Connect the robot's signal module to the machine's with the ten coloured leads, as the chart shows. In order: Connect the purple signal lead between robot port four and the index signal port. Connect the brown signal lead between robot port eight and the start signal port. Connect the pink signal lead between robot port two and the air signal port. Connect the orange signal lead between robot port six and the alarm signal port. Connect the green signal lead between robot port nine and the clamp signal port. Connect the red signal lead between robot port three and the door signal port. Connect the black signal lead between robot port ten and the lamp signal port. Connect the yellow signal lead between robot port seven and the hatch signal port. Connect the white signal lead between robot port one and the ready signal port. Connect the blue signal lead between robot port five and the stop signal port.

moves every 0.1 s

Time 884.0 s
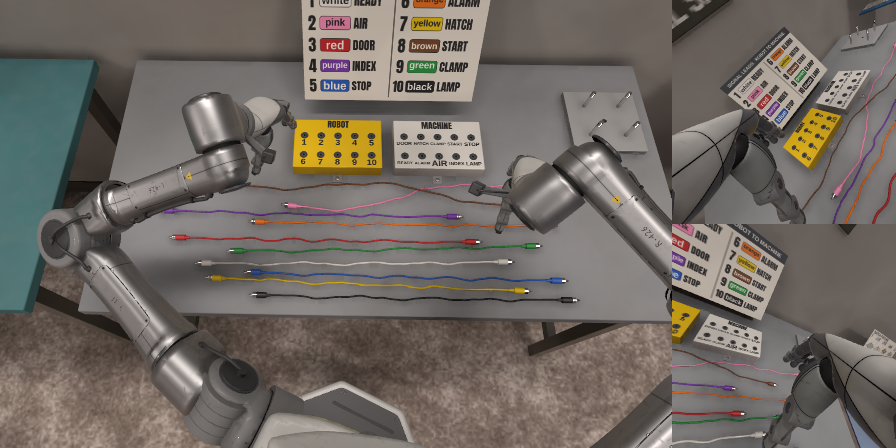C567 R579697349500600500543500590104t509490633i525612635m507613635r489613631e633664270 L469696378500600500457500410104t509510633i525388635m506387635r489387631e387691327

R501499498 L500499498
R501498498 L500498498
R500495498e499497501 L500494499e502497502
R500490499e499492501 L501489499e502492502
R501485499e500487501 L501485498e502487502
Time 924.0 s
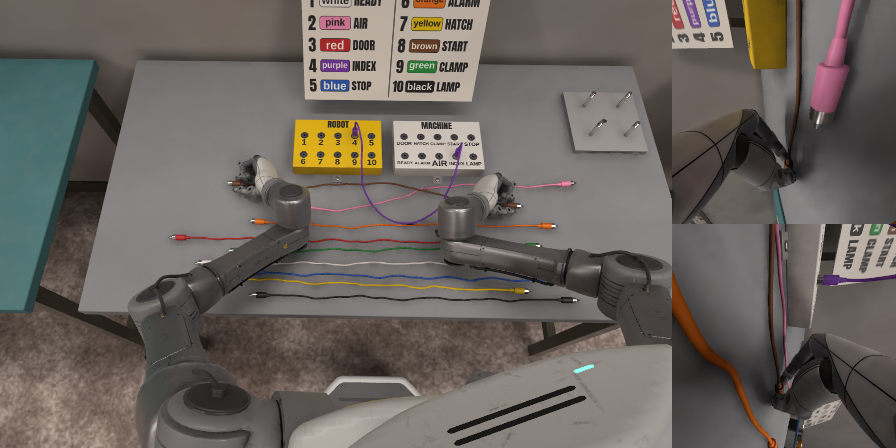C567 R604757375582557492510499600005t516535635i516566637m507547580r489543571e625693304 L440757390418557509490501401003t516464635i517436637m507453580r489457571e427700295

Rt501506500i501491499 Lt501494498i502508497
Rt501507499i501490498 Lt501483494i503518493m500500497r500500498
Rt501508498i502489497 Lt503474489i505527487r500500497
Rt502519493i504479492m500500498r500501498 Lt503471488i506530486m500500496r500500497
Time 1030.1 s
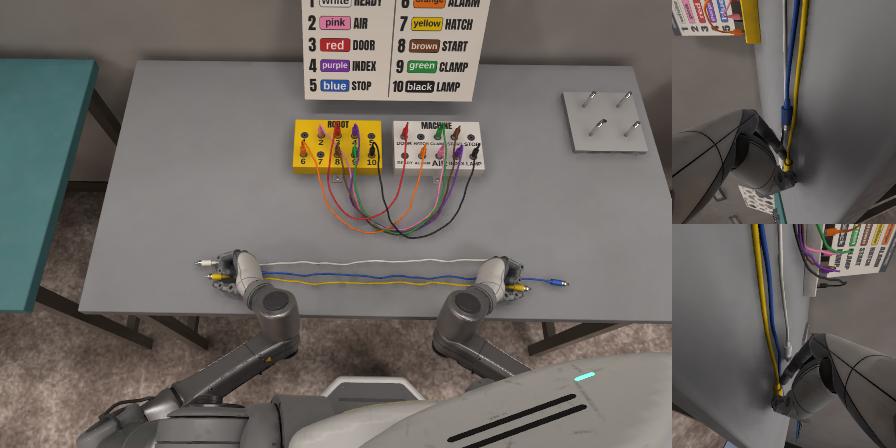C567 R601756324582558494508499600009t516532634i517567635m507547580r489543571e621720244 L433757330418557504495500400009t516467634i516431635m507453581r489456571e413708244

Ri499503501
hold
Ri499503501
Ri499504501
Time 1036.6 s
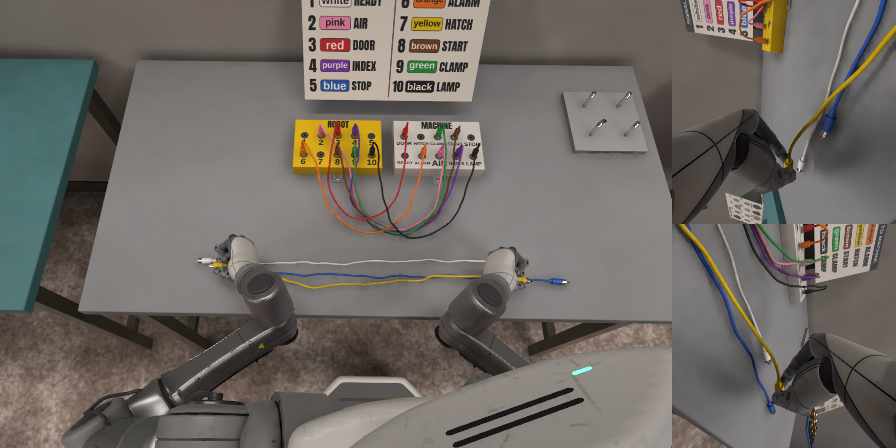C567 R598745325572569495505502600001t516538635i517562636m507548568r489547560e619721240 L436745333427568504493498400002t516463634i517438636m507451567r489453560e409705246

Rt502515495 Lt501486496
Rt501515495 Lt501486496
Rt502515496 Lt501486496
Rt501515496 L501499500t501486495
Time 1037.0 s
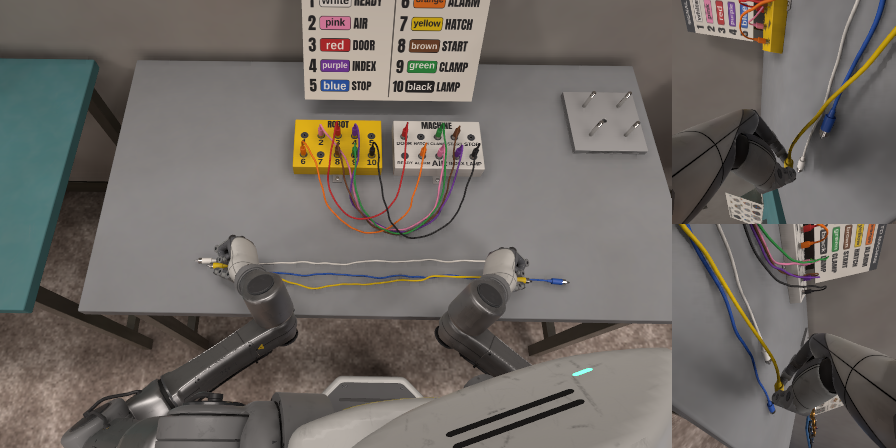C567 R598745325573569495505502600001t516538635i518562636m507548568r489547560e619721240 L436745333427568504493498400002t516463635i517438636m507451567r489453560e408705246

R499495503499499502500t502515495 L502495503499500498500t501486495
R497490508499499504500 L504489506499501496500t501486496
R494482516499499508500 L507482512499501493500t501486496
R491477523499498511500 L511477517498502490500t501486496
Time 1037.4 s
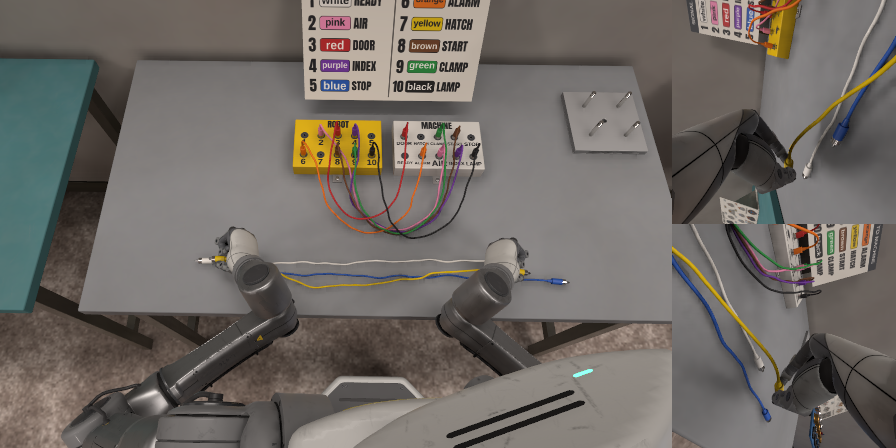C567 R596740330567574495504504600001t516538635i519562636m507548568r489547560e618721244 L438740337432573504492497400002t516463634i517438636m507451567r489453560e408705248

R487472531499497514500e490500532 L515472525497502485500t501486496
R484471538498496517500t502515496e487499540 L519470531497503483500t501486496
R483471543498496519500t502516495i501484494e484497544 L521471535497503481500t502483495i503517494
R482473545498496520500t503519494i502481493 L521473536496503480500t502480493i504520492
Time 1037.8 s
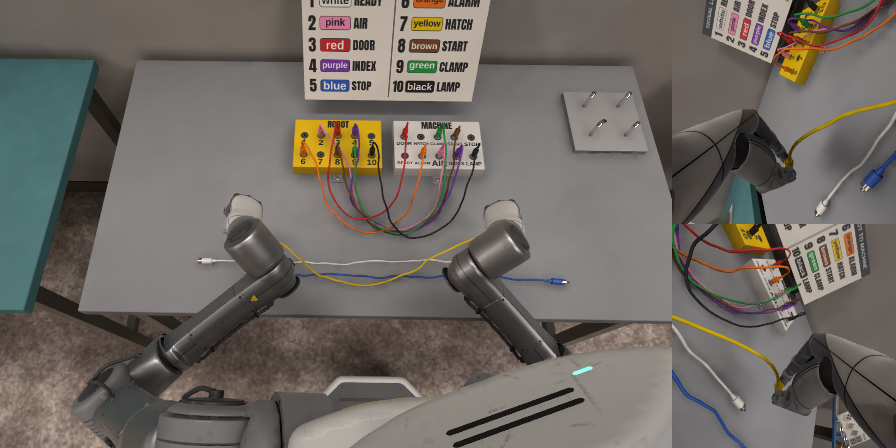C567 R590731344551586495498507600001t516538635i518562636m507548568r489547560e613721259 L445731348449586502487495401002t516463635i517438636m507451567r489453560e410705260

R482473546498496520500t503523492i503479491 L521473536496503480500t502478492i504522491
R481474546498496520500t503525491i504476490 L521473536497503480500t503475490i504525489e507494538
R481475546498496520500t504528489i505474488 L521475537497503480500t503473489i503528487e508493536
R482478546499496520500t504530487i505471486e491484542 L521478537497503480500t503472488i505529486
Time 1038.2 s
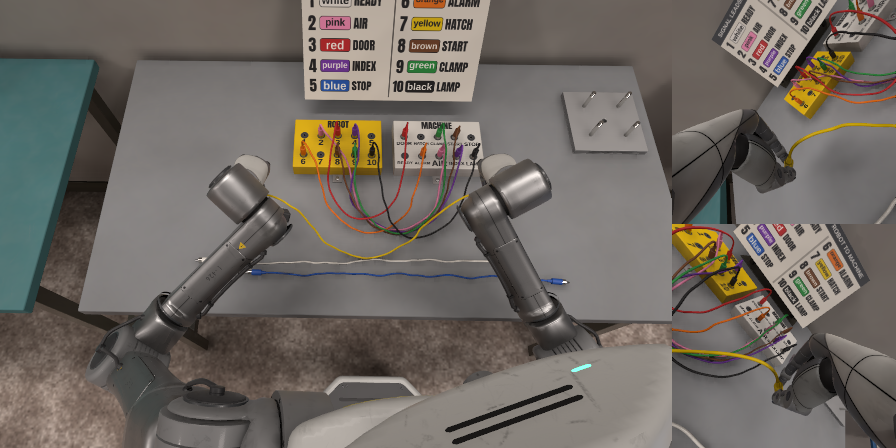C567 R580720365522597493489509599001t516538635i519562636m507548568r489547560e604717277 L456721365478598497481493402001t516462634i517438636m507451567r489453560e413702275

R482483547499496521500t504530487e502480540 L521483538497503480500t503472488
R482489548499496521500t504530487e500481537 L522488538497502480500t503472488
R482493549498496521500t504530487i505472486 L522493539497502480500t503472488
R481497550499496520500t504530487e493481533 L523497540497503480500t503472488
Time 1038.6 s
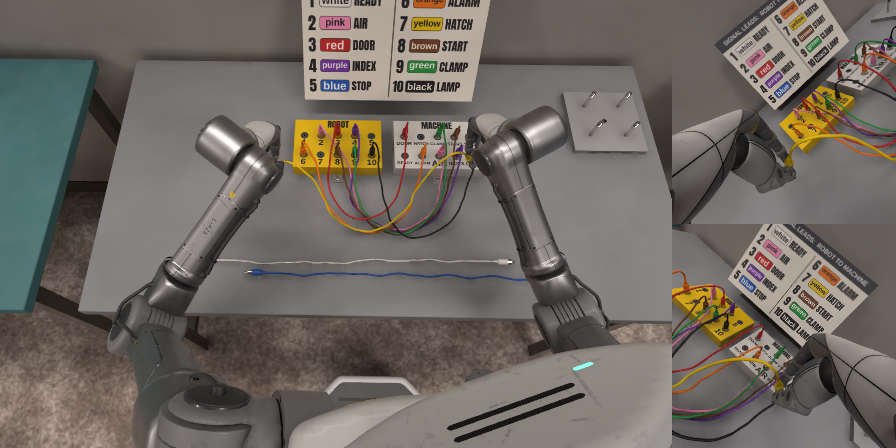C567 R572716383498600491482509598001t516538635i517562636m507548568r489547560e603710293 L465717379502600493476493403001t517462634i518438636m507451567r489453560e420700288

R480499550499497520500t504530487e501477533 L522499540497503480500t503472488
R481500550499497521500t504530487i504472486e499476532 L522500540498502480500t503472488
R482500550499497521500t504529487 L522501539498502481500t503472488
R482502550499497521500t504529487 L522502539497502481500t503472488
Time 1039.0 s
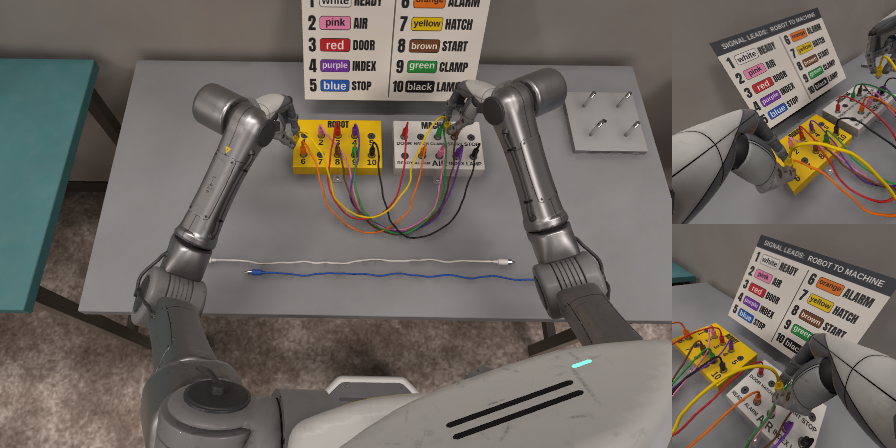C567 R561716407467593486473505596001t516538635i518562636m507548568r489547560e601700307 L477716398532594486469496405001t517462634i518438636m507451567r489453560e428697299

R481509548499497520500t505530488e488469534 L522509538497502481500t503472488
R482518545499498519500t504530488e492464534 L522518536498502481500t504472488
R489529531499499514500t505530488 L516530524499501486500t504472488
R497537514500500509500t505530488 L510538510499500492500t504472488
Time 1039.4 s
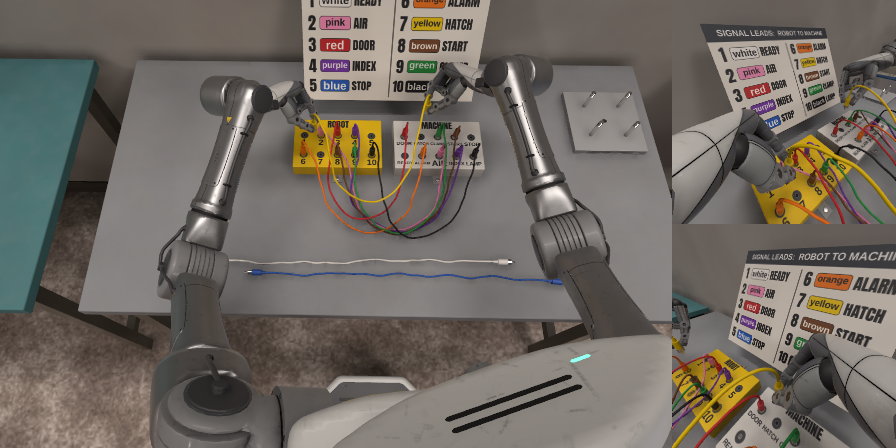C567 R554724423447583481468502595001t516538635i518561635m507548568r489547560e597686320 L486725411552583480465499406001t517462634i518438636m507451567r489453560e438693310

R501538499501501505500t505530488 L506538498500500496500t504472488
R502531493t505530488 L504531493t504472488
R502523490t505530487 L503522491501499499500t504472488
R502515490t504529489i504474488 L503515490t504474489i505527487
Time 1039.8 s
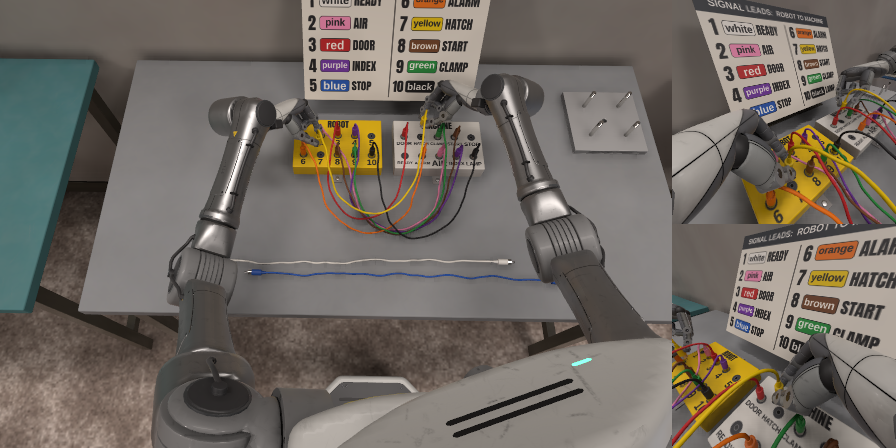C567 R554736421444581482469500595001t516538635i518561635m507548568r489547560e595687319 L488736409555581480466500406001t517462634i518438636m507451567r489453560e441697308

R501510491t504520493i503481493 L503509492t502481493i503520492
R501505493t503515496i502486495 L503506493t501486496i502515495
R500502495t502516495i501486495 Lt501486496
Rt502517495 Lt501486496
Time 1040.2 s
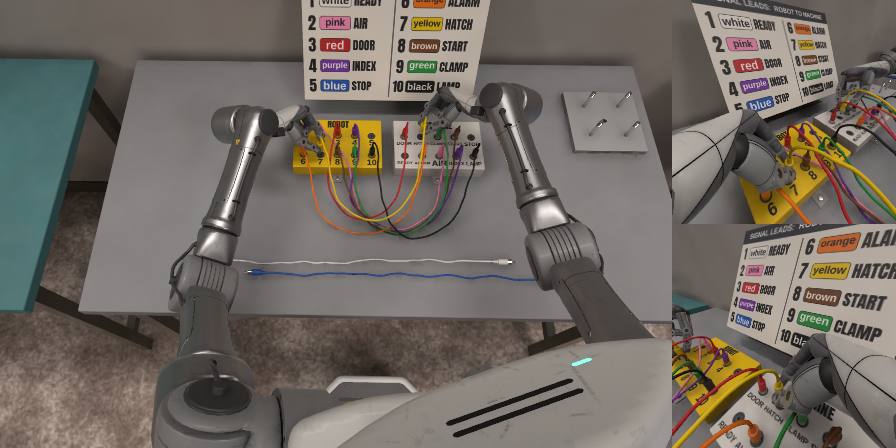C567 R554738419444581482469500595001t516538635i518562636m507548568r489547560e596690317 L488738407555581481466501406002t516463635i517438636m507451567r489453560e442699305

Rt502517495 L500499498t502485495
Rt502517495 Lt502485495
Rt502517495 Lt502485495
Rt502517495 Lt502485495
Rt502517495i502485495 Lt502485495
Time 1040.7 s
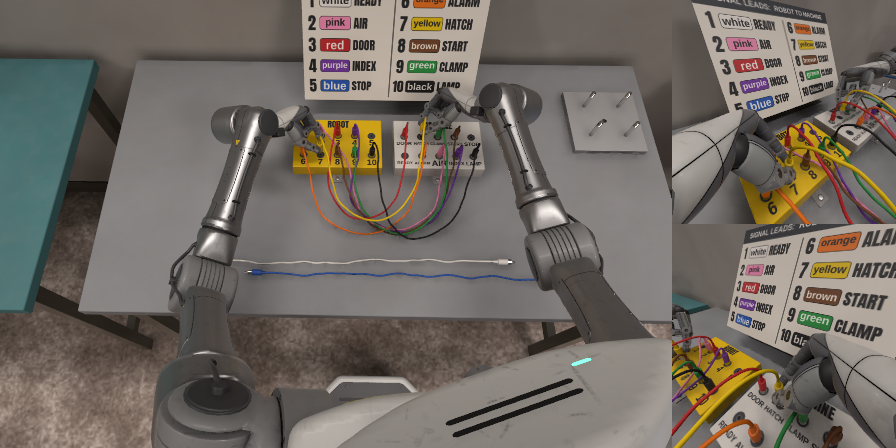C567 R554738419445581482469500595001t516538635i518562636m507548568r489547560e596691317 L488738407555581481466500406002t516463635i517438636m507451567r489453560e441699305

R501498498t502517495 Lt502485495
Rt502517494 Lt502485495
Rt502517494 Lt502485495
Rt502517494 Lt502485495
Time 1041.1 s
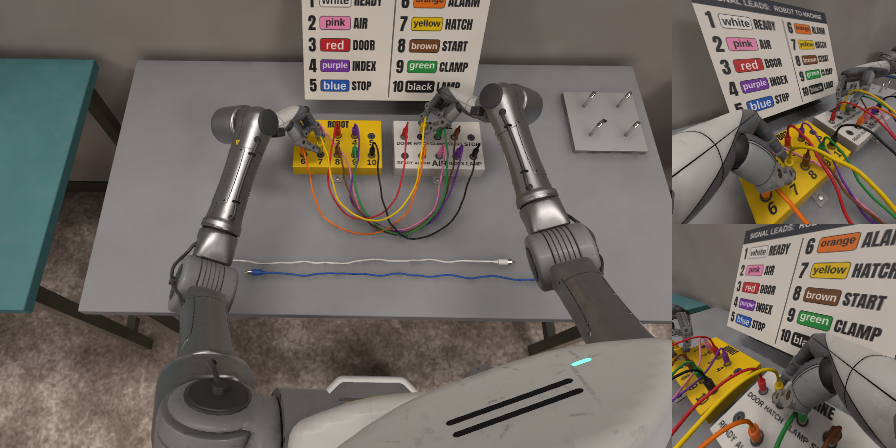C567 R554738419445581482469500595001t516538635i518563636m507548568r489547560e596691317 L488738407555581481466500406002t516463635i517438636m507451567r489453560e441699305

Rt502517494 Lt502485495
R500500498500500501500t502517494 L501500499t502485495
R501503497t502517495 L501503499t502485495
R501506497t502517495 L501505499t502485495
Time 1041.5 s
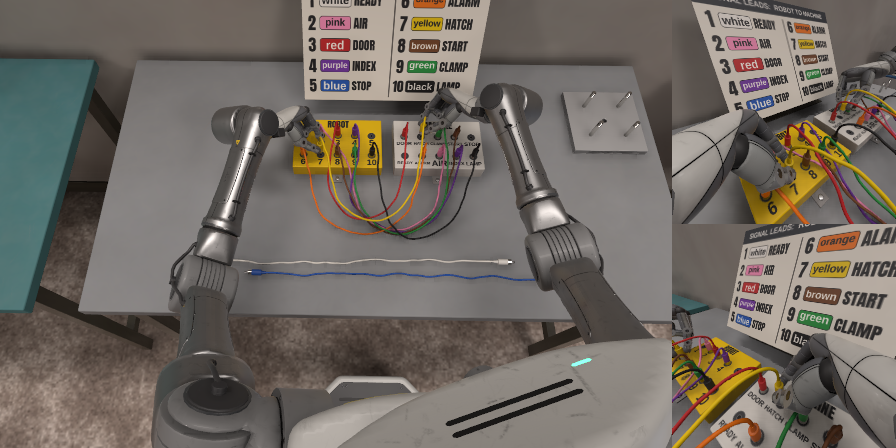C567 R554738419444581482469499595001t517539635i518563636m507548568r489547560e596691317 L488739407555581481466500406002t516463635i517438636m507451567r489453560e442699305

R501506498t502517495 L500505499t502485495
R500504499t502517494 L500504499t502485495
R500503498t502517494 L500503499t502485495
R500503498t502517494 L501503499t502485495
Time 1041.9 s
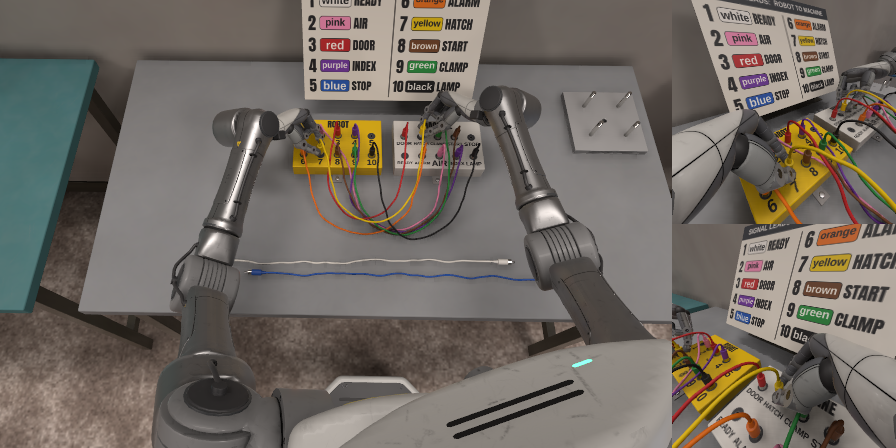C567 R554741419444581482469499595001t517539635i518563636m507548568r489547560e595690317 L488741407555581481466500406002t516463635i517438636m507451567r489453560e442699305

R500503498t502517494 L501504499t502485496
R500503499t502517494 L501504499t502482494i503518493
Rt502519494i502481493 L500503499t502479493i504521492
Rt502522492i503478491 Lt502476491i504524490
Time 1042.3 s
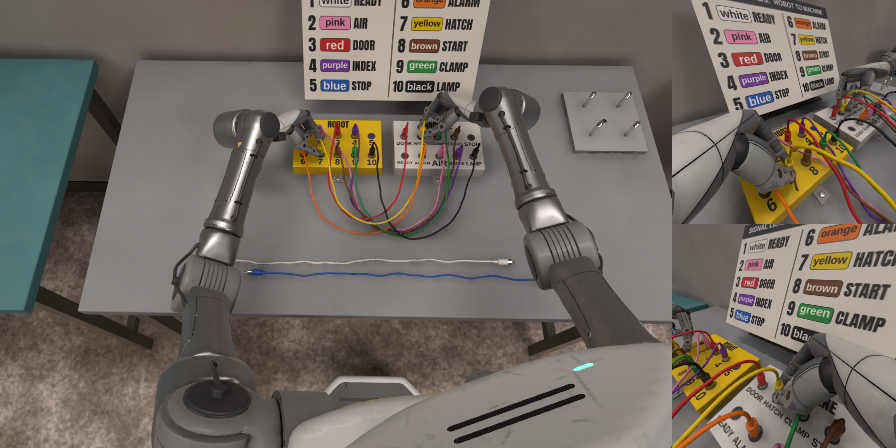C567 R554742419444581483469499595001t517539635i518563636m507548568r489547560e595690318 L488742407555581481466501406002t516463635i517438636m507451567r489453560e443699306

Rt503525491i504475490 Lt503474490i504526489
Rt503528489i505473488 Lt503471488i502528486
Rt504530487i505471486 Lt503470487i502529485
Rt504531486i503469485 Lt503470487
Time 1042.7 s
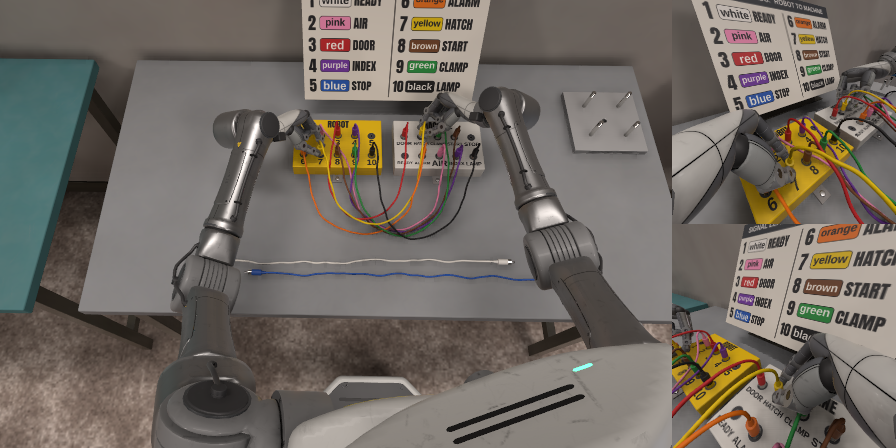C567 R554742419444581483469499595000t517539635i518562636m507548568r489547560e595690318 L488742407555581481466501406001t516462634i519439636m507451567r489453560e443699306

Rt504531487 Lt503470488
R500502498t504531487i505470486 L500502499t504470488
R500504497t504531487 L500504499t504470488i505529486
R500506497t504531487 L500506499t504470488
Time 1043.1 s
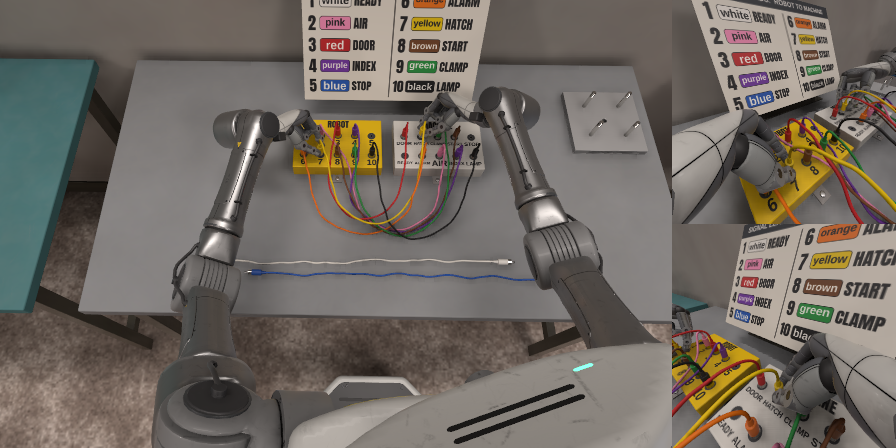C567 R554742419444581483469499595000t517539635i518562636m507548568r489547560e595690318 L488742407555581481466501406001t516462635i518439636m507451567r489453560e443699306

R500508498t504531487 L500508499t503470488
R500509498t504531487 L500509499t503470487
R500509498t504531487 L500510499t504470487
R500509498t504531487 L501510499t504470488
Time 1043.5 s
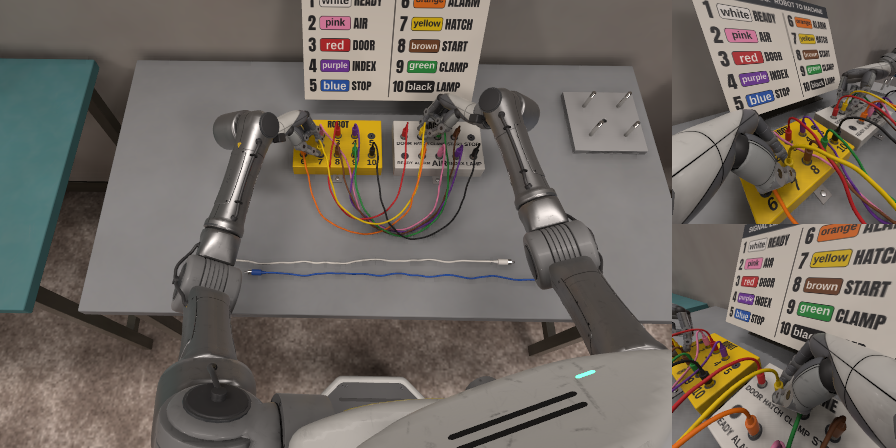C567 R554743419444581483469498595000t517539635i518562636m507549568r489547560e595689318 L488743407555581481466501406001t516462634i517439636m507451567r489453560e443699306

Rt504531487 L501510499t503470488
R500509498t504531487 Lt504470488
R500507498t504531487 L500506499t504470487
R500505498t504531487 L500505499t504470487
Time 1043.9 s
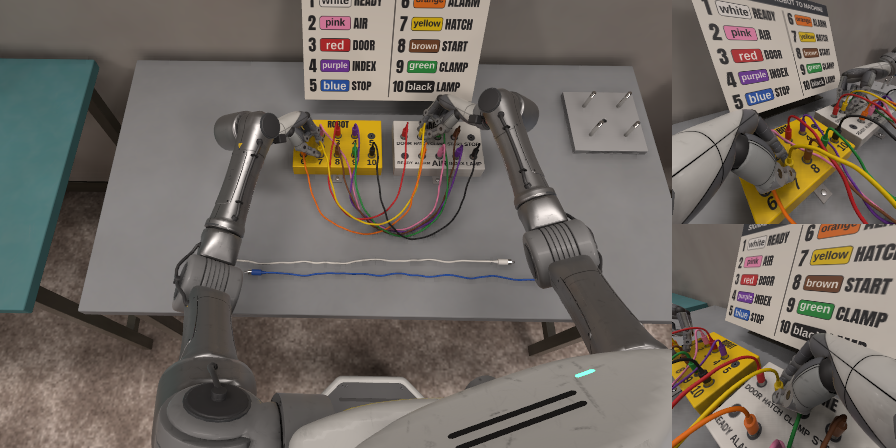C567 R554744419444581483469499595000t517539635i518562636m507549567r489547560e594689318 L488744407555581481466501406001t516463635i517439636m507451567r489453560e444699306

R500502498t504531487 L500503499t504470487
R500501498t504531487 L500502499t504470488
Rt504531487 Lt504470488
Rt504531487 Lt504470487
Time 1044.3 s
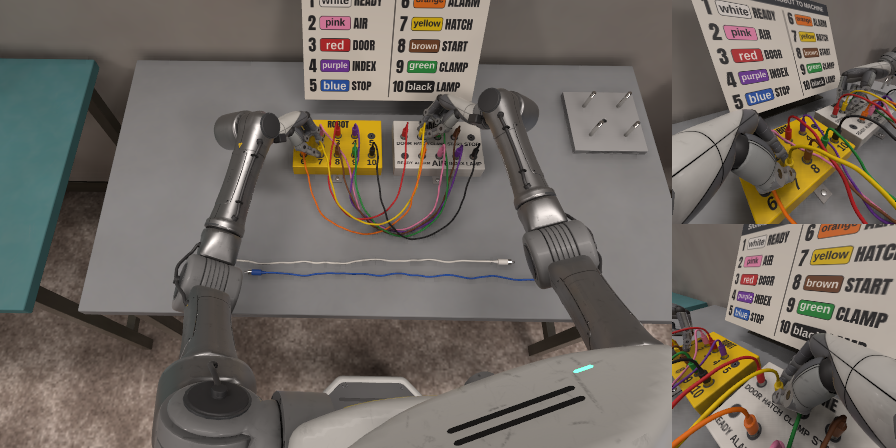C567 R554744419444581483469499595000t517539635i518562636m507549567r489547560e595689318 L488744407555581481466501406001t516463635i517439636m507451567r489453560e443699306

Rt504531487 Lt504470487
Rt504531487 L500502499t504470487
Rt503529488i504472487m500500501r500499501 Lt503472489i505527488m500500501r500501501
Rt502517493i502484493m500498504r500498504 Lt502483494i503515493m500499504r500502505
Rt500501498i499499498m500497507r500499505 Lt500498499i500499499m500501509r500503509
Rt499494499i498506499m500499510r500497508 Lt499505500i498492500m500501507r500501508
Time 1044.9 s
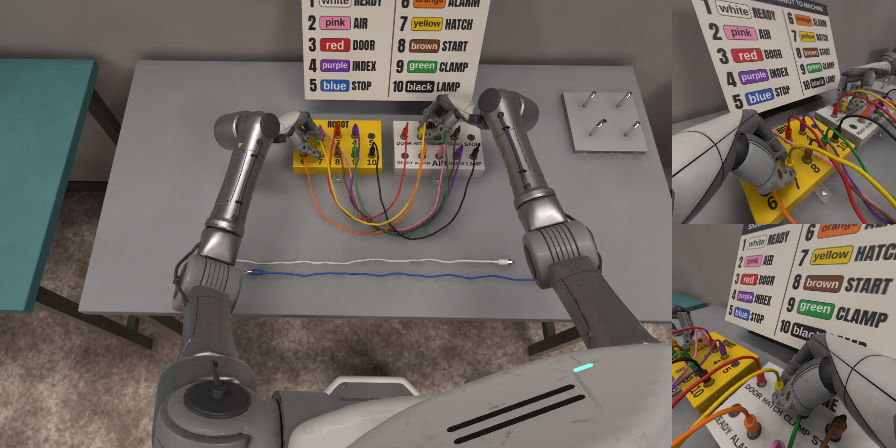C567 R554744419444581483469499595000t517538634i517563636m507546572r489545564e595690318 L488744407555581481466501406002t516463634i518438635m507451572r489455565e443699306

Rt499493500i499506500r500498508 Li498492500r500501506
Rt499494500i499506500m499501505 Lt499504500i498493500m500500502
Rt499496500i499502500 Lt500503500i500498500m500500502r500501502
Lm500500502
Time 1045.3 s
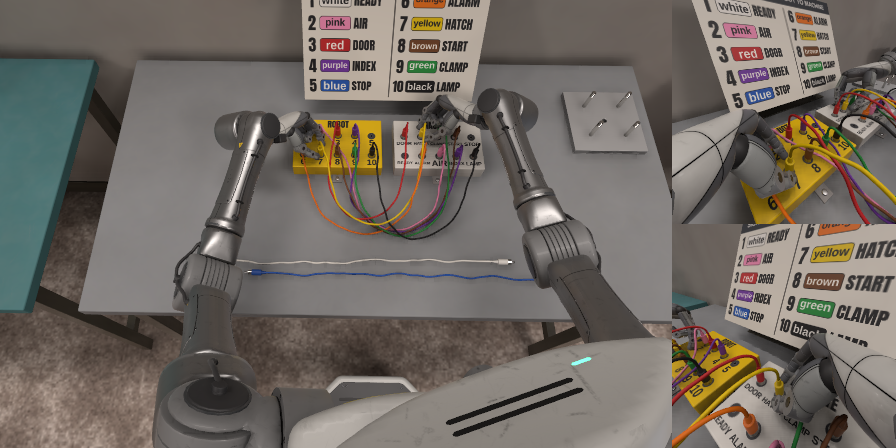C567 R554744419444581482469500595010t515532634i516570635m507547579r489543571e595690318 L488745407555581480466500406010t515468634i516431635m507452576r489456571e443699306

Ri500499500 Li500501500m499500502
hold
R501496498 L499496499m500500502
R504490498 L497490499t500499500
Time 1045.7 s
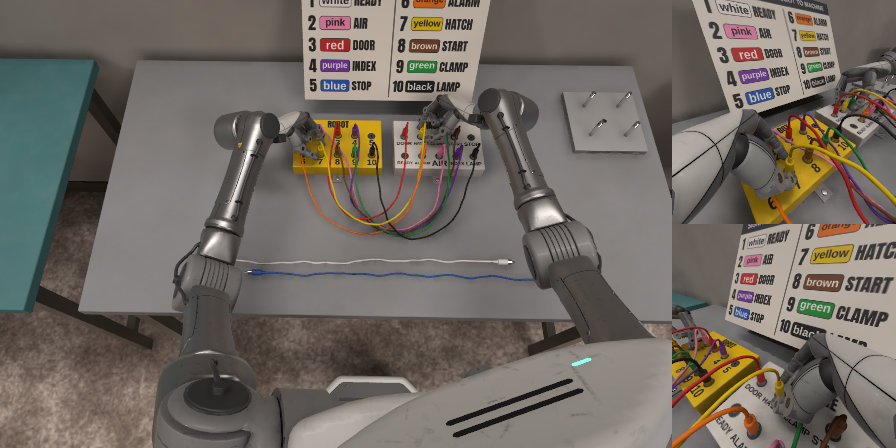C567 R554744419444581482469500595011t515531634i516569635m506547580r489543571e595690317 L488744407555581481466500406011t515469634i516431636m507452579r489457571e443699306

R507481498t500501500 L493481499m500501501
R511472498 L490472498
R513465497501500498500 L488465498501500502500
R513463496501501493500t500501500 L488463497502499507500
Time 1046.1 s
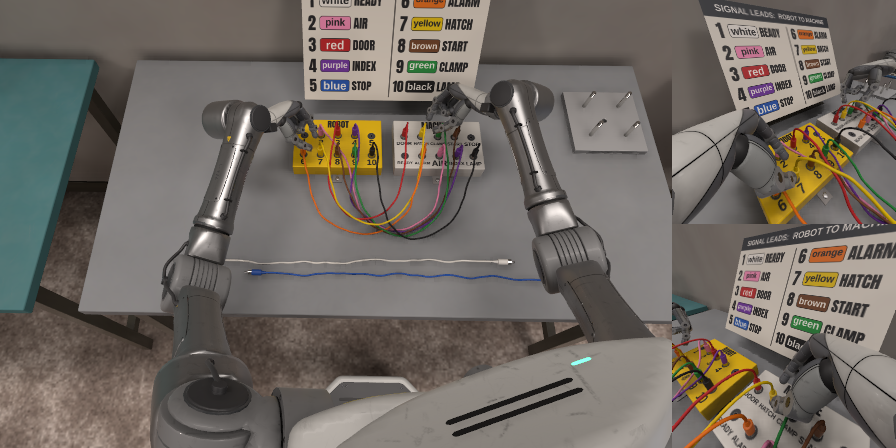C567 R559732419446582483470499595010t515532634i517569635m506547580r489543571e599691316 L483733407553583482466501406010t515468634i516431635m507453580r489457571e439698305

R514463491502502488500 L485463493502497512500
R518464482502504484500 L479463484502496516500
R521469469503504482500 L473469473503496518500
R521481457503504481500 L470481463503496519500
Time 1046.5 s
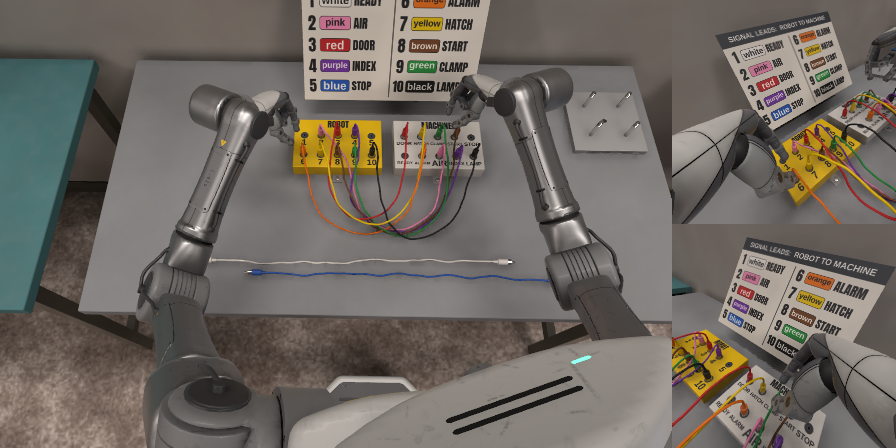C567 R567719410465593489476502597009t516532634i517569635m506547580r489543571e606696310 L473719400533594488472498404009t516468634i516431635m507453580r489457571e430697301

R519494450502504481500 L469494456503496519500
R517501449502504481500 L470501454502496519500
R517504449502504481500 L470504454502496520500e480508466
R517505449501504481500 L470505455502496520500
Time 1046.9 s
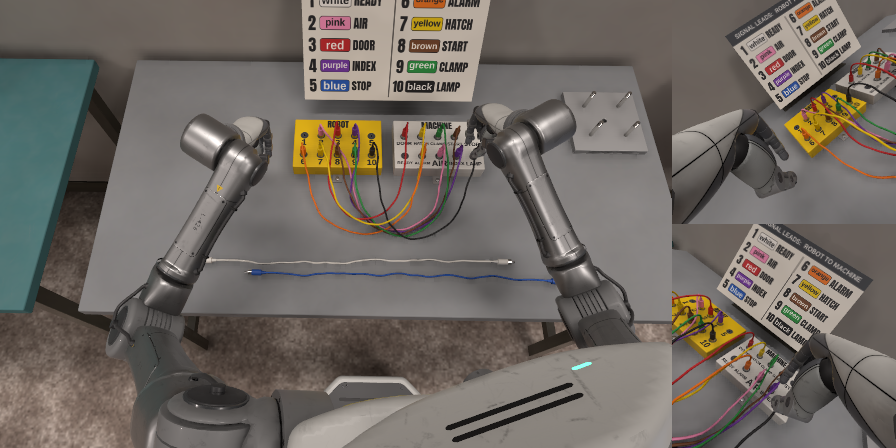C567 R575720390491599495483503599009t516532634i517569635m506547580r489543571e613706295 L459720382508600495480496402009t516468634i516431635m507453580r489457571e419700287

R517507448501504480500 L471507455502496519500
R516510449502504480500 L471510455502496519500
R516514450502504480500 L471515455502496520500
R516519451501504480500 L472519456502496520500
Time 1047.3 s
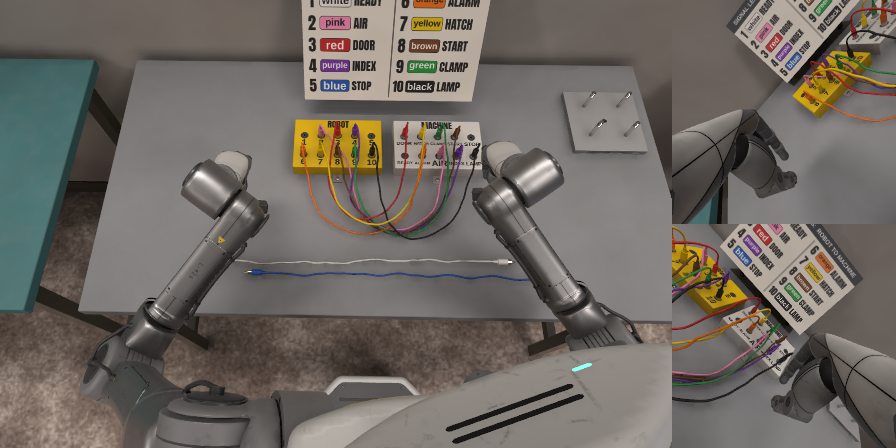C567 R582724370518598499491503600009t516532634i517569635m506547580r489543571e618712281 L446724365481598499487497401009t516468634i516431635m507453580r489457571e411702271

R515524453501504480500 L473524458502496520500
R515528454501504480500 L474529460502496520500
R514529458502504481500 L476530462502496519500
R513528462502504483500 L479527466502496517500
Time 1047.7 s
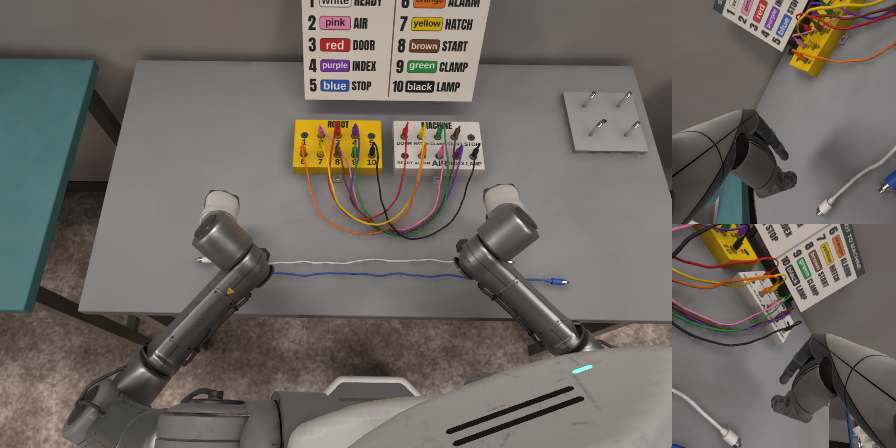C567 R589734352543590500497501600009t516532634i517569635m506547580r489543571e622716266 L434735349457590501494498400009t516468634i516431635m507453580r489457571e408704253

R511524467501503485500e508503476 L483523472502497514500
R509519474501502488500 L486519478501497512500
R507515480501502491500 L489515482501498509500
R505511485500502494500 L492511486501499507500
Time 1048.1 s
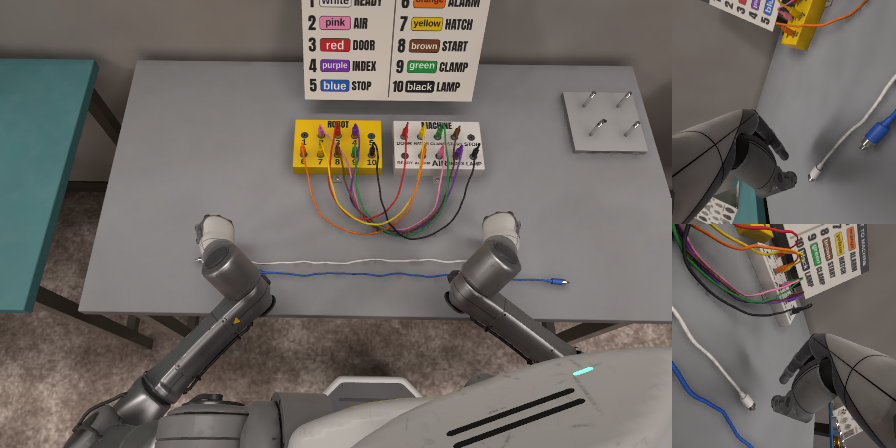C567 R593741342556583500501499600009t516532634i517569635m506547580r489543571e624717257 L428741341444583502497500400009t516468634i516431635m507453580r489457571e408705243

R504507488500501496500 L494507490501499504500
R503505492 L496504493500499502500
R503503495 L498502495
hold
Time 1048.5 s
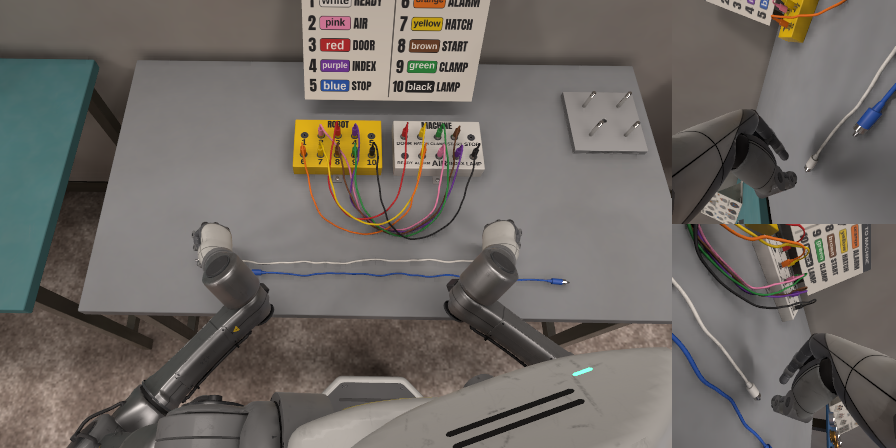C567 R594743339558581500501499600009t516532634i517569635m506547580r489543571e625717254 L426743338441581501498500400009t516468634i516431635m507453580r489457571e408705240

hold
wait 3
R500500500
hold
hold
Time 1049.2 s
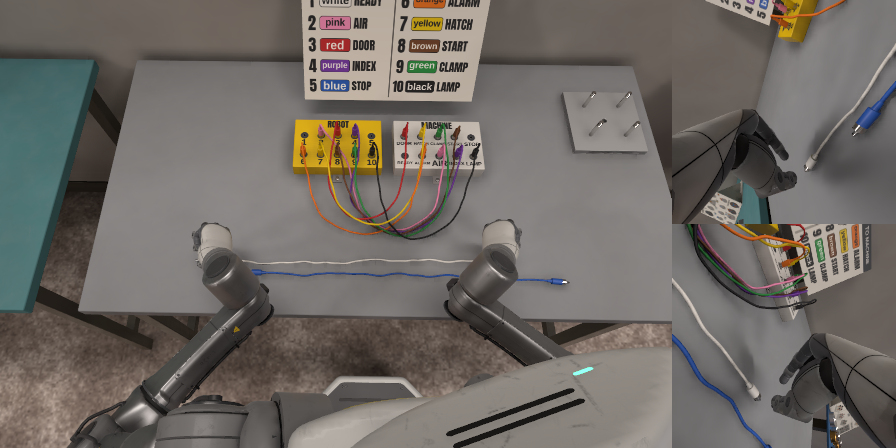C567 R594743340558581500501500600009t516532634i517569635m506547580r489543571e625717254 L426743338441581501498500400009t516468634i516431635m507453580r489457571e408705240

hold
R500506499500500495500 L501505501500500505500
R500513499500501489500 L502512504500499510500
R499519499500501485500 L502518505500499515500
